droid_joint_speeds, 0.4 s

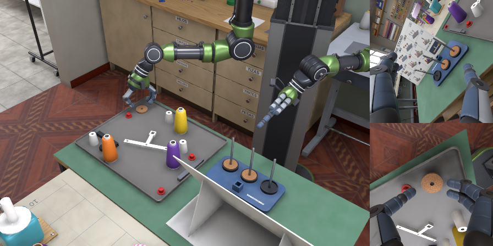R joints 63 -7 101 17 -57 154, 287 -566 859, 0 0 -100, -75 66 0, 57, tips 0 -38 135, 12 36 136, -12 37 137. L joints -47 -29 125 3 -56 37, 376 -33 999, 87 -41 -28, -42 -30 -86, 126, tips 0 75 145, 12 -74 147, -12 -74 147. Torso joints 732. Base. Camera 1405 45 1787, -73 -27 -63, -35 94 0

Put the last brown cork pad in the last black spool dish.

[-0.01, 0.00, 0.00, -0.01, 0.01, 0.01, 0.55, 0.000, 0.000, 0.000, 0.000, 0.000, 0.000, 0.000, 0.000, 0.000, 0.00, 0.00, 0.00, 0.00, 0.00, 0.00, 0.00, 0.000, 0.000, 0.000, 0.000, 0.000, 0.000, 0.000, 0.000, 0.000, 0.000, 0.000, 0.000, 0.000]
